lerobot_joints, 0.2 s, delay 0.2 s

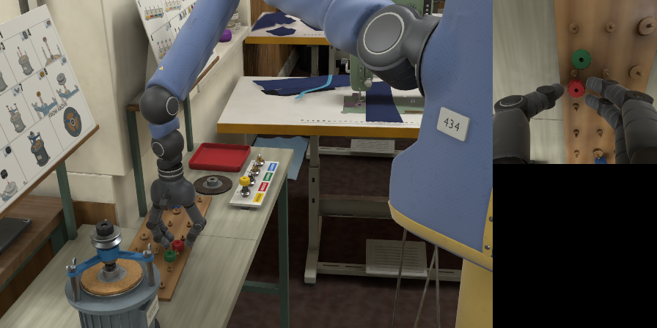R joints 37 105 -73 122 -54 -8 159, 335 -688 44, -1 0 -100, 61 -79 -1, 33, tips 0 -29 177, 15 27 178, -15 27 178. Torso joints 745. Base. Camera 1063 538 936, -55 -71 -44, -78 63 -4
{"j1.pos": 36.5, "j2.pos": 104.7, "j3.pos": -73.3, "j4.pos": 121.9, "j5.pos": -53.8, "j6.pos": -7.8, "j7.pos": 159.3, "grip.pos": 22, "thumb_x.pos": 0.0, "thumb_y.pos": -28.5, "thumb_z.pos": 176.5, "index_x.pos": 15.2, "index_y.pos": 27.1, "index_z.pos": 177.8, "middle_x.pos": -15.2, "middle_y.pos": 27.2, "middle_z.pos": 178.0, "t1.pos": 745.3, "forward.pos": 0.0, "left.pos": 0.0, "turn_left.pos": 0.0}

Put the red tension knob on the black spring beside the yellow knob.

{"j1.pos": 36.1, "j2.pos": 104.1, "j3.pos": -73.9, "j4.pos": 121.4, "j5.pos": -52.9, "j6.pos": -8.4, "j7.pos": 159.0, "grip.pos": 22, "thumb_x.pos": 0.0, "thumb_y.pos": -28.6, "thumb_z.pos": 176.5, "index_x.pos": 15.2, "index_y.pos": 27.7, "index_z.pos": 177.8, "middle_x.pos": -15.2, "middle_y.pos": 27.4, "middle_z.pos": 177.9, "t1.pos": 745.3, "forward.pos": 0.0, "left.pos": 0.0, "turn_left.pos": 0.0}
